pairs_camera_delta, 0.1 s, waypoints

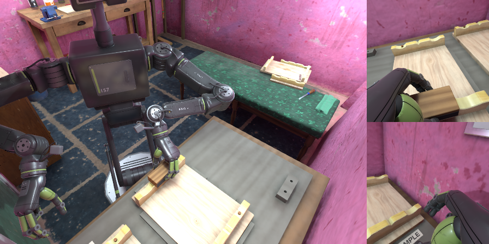R -364 279 602, 41 83 38, -20 50 -84, 56, tips 15 11 124, 23 82 125, 7 82 126, -10 40 66, -22 39 60. L -80 191 812, -26 90 35, -82 -40 40, 44, tips 12 -15 124, 24 -74 125, 7 -76 125, -10 -43 56, -22 -42 51. Base. Camera 797, 1 -72 -69

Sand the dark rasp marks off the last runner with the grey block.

R: position x=+1 y=-2 z=+0 rotation rx=-0.4 ry=-0.5 rz=+0.1 grip=+1 thumb thumb_x=+0 thumb_y=+0 thumb_z=+0 index index_x=+0 index_y=+0 index_z=+0 middle middle_x=+0 middle_y=+0 middle_z=+0 ring ring_x=+0 ring_y=+0 ring_z=+0 little little_x=+0 little_y=+0 little_z=+0 | L: position x=+19 y=-12 z=+19 rotation rx=+0.3 ry=+0.1 rz=+0.4 grip=-15 thumb thumb_x=+2 thumb_y=-29 thumb_z=-7 index index_x=-2 index_y=+15 index_z=-3 middle middle_x=-1 middle_y=+13 middle_z=-4 ring ring_x=+0 ring_y=+1 ring_z=+0 little little_x=+0 little_y=+0 little_z=+0 | base forward=+0 left=+0 turn_left=+0.0
